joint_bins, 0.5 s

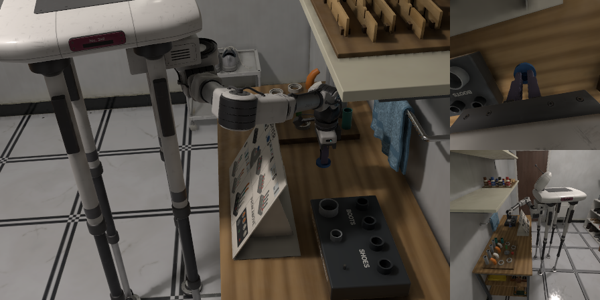R joints 89 104 -102 125 95 -72 46, 585 -188 114, 0 1 -100, 21 98 1, 11. Torso joints 666. Base. Camera 47 -1393 1091, 15 80 -58, 97 -23 -7

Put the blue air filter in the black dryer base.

167 129 130 100 138 123 60 0 128 128 128 128
